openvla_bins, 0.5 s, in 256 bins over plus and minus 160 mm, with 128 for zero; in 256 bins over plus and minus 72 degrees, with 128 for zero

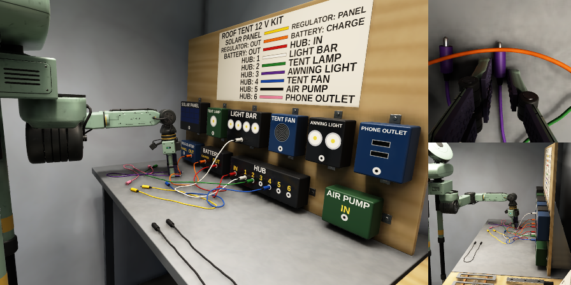R -183 133 1152, 8 98 18, 5 17 -98, 17. Base. Camera 350, 5 -99 -16

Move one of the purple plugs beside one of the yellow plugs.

128 128 128 128 128 128 0 128 128 128
